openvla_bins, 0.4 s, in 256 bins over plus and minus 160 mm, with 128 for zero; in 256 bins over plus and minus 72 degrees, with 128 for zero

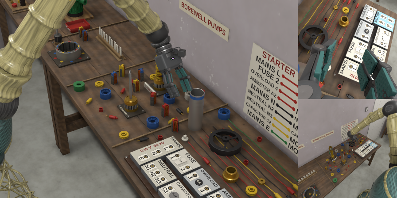R 116 -34 1682, 38 92 8, -79 36 -50, 52. Base. Camera 1248, -1 -80 -59

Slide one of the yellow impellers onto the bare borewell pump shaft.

178 181 107 128 128 128 118 128 128 128
